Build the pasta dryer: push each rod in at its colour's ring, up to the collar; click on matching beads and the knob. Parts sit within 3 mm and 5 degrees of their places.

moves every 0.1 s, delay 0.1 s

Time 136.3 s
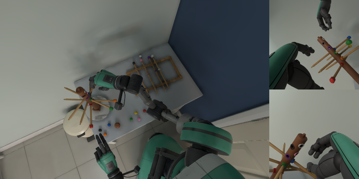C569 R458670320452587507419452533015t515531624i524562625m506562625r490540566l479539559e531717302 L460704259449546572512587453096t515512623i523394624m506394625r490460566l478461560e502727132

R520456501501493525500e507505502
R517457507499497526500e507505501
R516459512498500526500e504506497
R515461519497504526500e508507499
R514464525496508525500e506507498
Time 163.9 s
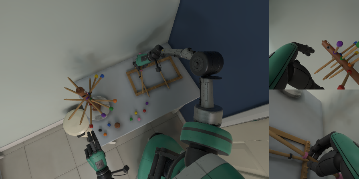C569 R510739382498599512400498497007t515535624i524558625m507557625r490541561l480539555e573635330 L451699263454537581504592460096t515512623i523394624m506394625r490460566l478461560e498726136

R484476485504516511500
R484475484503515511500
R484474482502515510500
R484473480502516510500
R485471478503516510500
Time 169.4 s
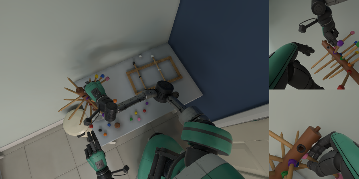C569 R446686323470587540448450569007t515535624i524558625m507557625r490541561l480539555e538698323 L451699262454537581504592460096t515512623i523394624m506394625r490460566l478461560e498726136

Rt500499500i500501500m500501500
Rt500499500i500502500m500502500
Rt500498500i500503500m500502500
Rt500497500i500503500m500503500
Rm500503500r500500502l500500501
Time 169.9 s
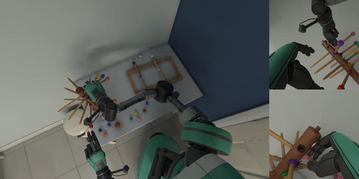C569 R446686323470587540448450569011t515533624i524560625m507559626r490541561l480539555e539698323 L451699262454537581504592460096t515512623i523394624m506394625r490460566l478461560e498726136

Rr500499503l500500503
Ri500501500
Rr500500502l500500503
Rr500500502
hold
hold
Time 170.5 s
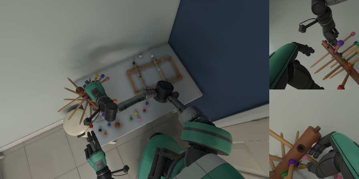C569 R446686323470587540448450569016t515531624i524562625m507562626r491541565l479538559e539698323 L451699262454537581504592460096t515512623i523394624m506394625r490460566l478461560e498726136

R505491498t500501500
R513483496500499499500
R527483500499495496500
R541489506498490493500
R549495514497485490500e548494526
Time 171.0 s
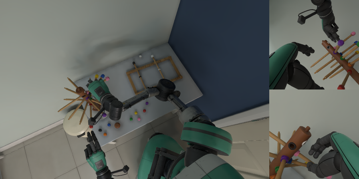C569 R453681322471588537443453567015t515532624i524562625m507562626r491540566l479538559e540697325 L450699262454537581504592460096t515512623i523394624m506394625r490460566l478461560e498726136

R551501520496482489500
R549507525496480488500
R545511527495479489500
R535513524496481491500e572473509
R525512519497485493500e549486501
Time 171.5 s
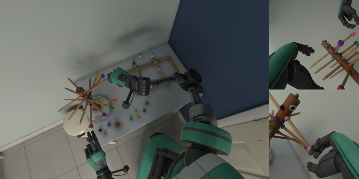C569 R479684333479595523416470545015t515532624i524562625m507562626r491540566l479538559e574692337 L451699263454537581503592460096t515512623i523394624m506394625r490460566l478461560e498726136

R519513518497487494500e526511494
R519519523496486494500e515531489
R523527531496483494500
R524534535496481493500
R522537536497481493500
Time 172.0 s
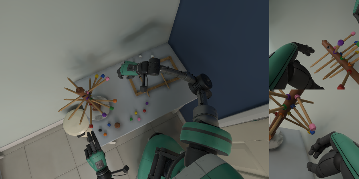C569 R490695345484598511403483520015t515532624i524562625m507562626r491540566l479538559e590698333 L450700262454537581504592460096t515512623i523394624m506394625r490460566l478461560e498726136

R519538534498481494500
R517540532498482494500
R516542531498484495500
R515543530499485495500
R514544529500486495500
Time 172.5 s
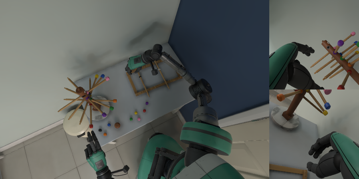C569 R500717362492600501401493488015t515532624i524562625m507562626r491540566l479538559e592706329 L451699262454537581504592460096t515512623i523394624m506394625r490460566l478461560e498726136

R514543529500486496500
R514544528500487496500
R513545526500488496500
R511541521500491497500
R506534512501495499500
